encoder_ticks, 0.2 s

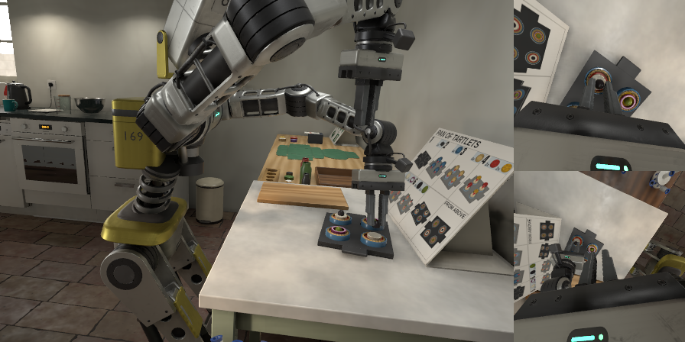R joints 132 42 -104 92 -59 104 -67, 419 -207 313, 0 0 -100, -89 -45 0, 12. L joints 99 -6 -112 56 -62 64 150, 510 -109 68, 2 -24 -97, -100 -9 0, 17. Torso joints 377. Base. Camera 219 -833 362, 0 97 -25, 100 1 5
3546,2529,869,3095,1375,3229,1288,12,3174,1975,777,2682,1341,2781,3760,17,377,0,0,2048

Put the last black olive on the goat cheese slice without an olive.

3546,2529,869,3096,1375,3229,1288,12,3162,1978,769,2686,1334,2768,3760,14,377,0,0,2048
